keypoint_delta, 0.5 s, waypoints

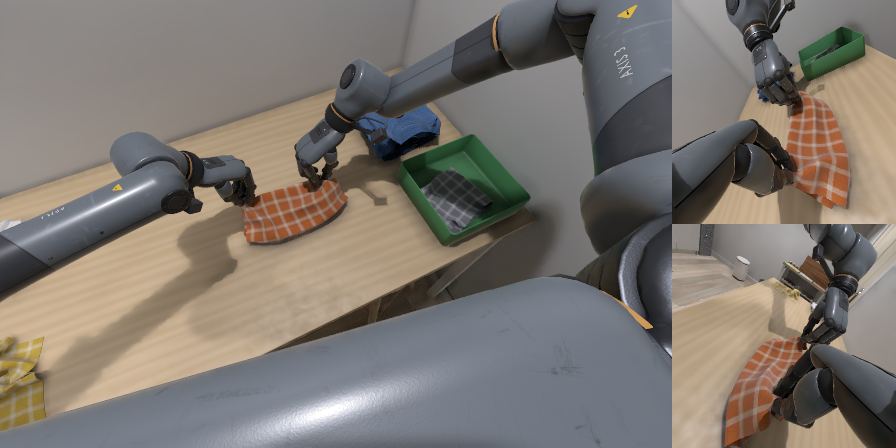R -37 567 408, 4 100 -6, -94 1 -35, 0, tips 16 35 124, 24 51 125, 6 50 125, -13 48 121. L -202 565 351, 3 100 -7, -66 -3 -76, 0, tips 16 -42 123, 24 -56 124, 6 -46 123, -13 -48 121. Base. Camera 662, 0 89 46, 100 0 0

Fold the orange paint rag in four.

R489535530496501510496501510t504530487i499483493m500490495r500500500 L488537531497500508497499508t504475488i499515494m500503498r500499500 B500500500
